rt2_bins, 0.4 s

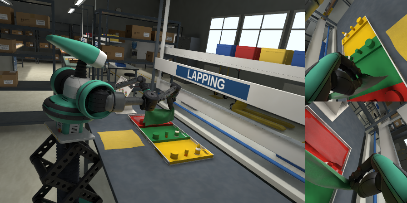R 722 -85 1019, 26 -5 -96, 40 92 6, 0, tips 15 36 124, 24 45 124, 6 47 123, -10 43 56, -22 42 51. L 540 -47 1020, 21 -3 -98, 12 99 0, 0, tips 16 -38 123, 24 -51 125, 5 -47 125, -10 -43 56, -22 -42 51. Base. Camera -440 -1121 1491, 66 70 -27, 75 -66 11

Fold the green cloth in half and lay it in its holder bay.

0 127 128 119 128 130 128 255 128 128 128 128 128 128 128 128 128 128 128 128 128 128 128 127 128 120 125 130 126 255 128 128 128 128 128 128 128 128 128 128 128 128 128 128 128 128 128 128
